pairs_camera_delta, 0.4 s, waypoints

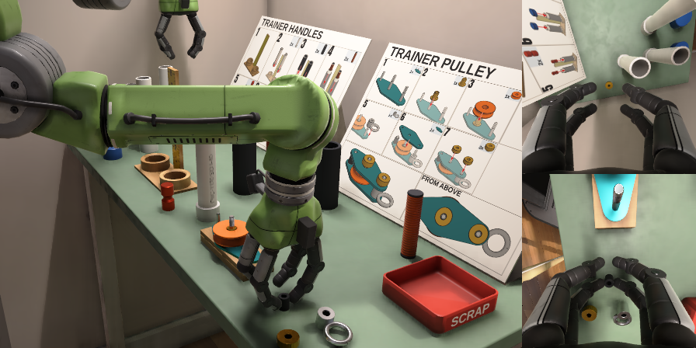R 23 153 752, -7 87 48, 85 -20 48, 10, tips 18 -13 146, 18 13 146, -18 14 146, -18 -15 146. L -196 -299 1379, 1 94 35, -95 12 -29, 36, tips 18 26 147, 18 -26 147, -18 -26 147, -18 26 147. Base. Camera 455, 0 -92 -39

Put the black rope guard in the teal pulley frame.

R: position x=-1 y=-17 z=-4 rotation rx=+0.2 ry=-2.4 rz=-1.5 grip=-10 thumb thumb_x=+0 thumb_y=+4 thumb_z=-1 index index_x=+0 index_y=-6 index_z=-2 middle middle_x=+0 middle_y=-6 middle_z=-2 ring ring_x=+0 ring_y=+6 ring_z=-2 | L: position x=+0 y=+0 z=+0 grip=+1 thumb thumb_x=+0 thumb_y=+0 thumb_z=+0 index index_x=+0 index_y=+0 index_z=+0 middle middle_x=+0 middle_y=+0 middle_z=+0 ring ring_x=+0 ring_y=+0 ring_z=+0 | base forward=+0 left=+0 turn_left=+0.0
